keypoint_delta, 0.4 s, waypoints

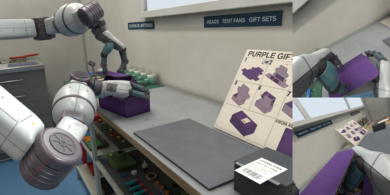R -51 282 1114, 58 45 68, 78 -7 -62, 68, tips 21 13 153, 30 102 155, 6 101 154. L -156 182 1180, -15 98 -11, -77 -19 -62, 60, tips 21 -18 153, 30 -99 155, 6 -98 155. Base. Camera 368, -1 26 97, 100 6 0

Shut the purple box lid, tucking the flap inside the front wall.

R493494500483509511521499481t485485498i500514500m500515500 L506494504497499497503501503t499500500i500500500m500501500 B500500500
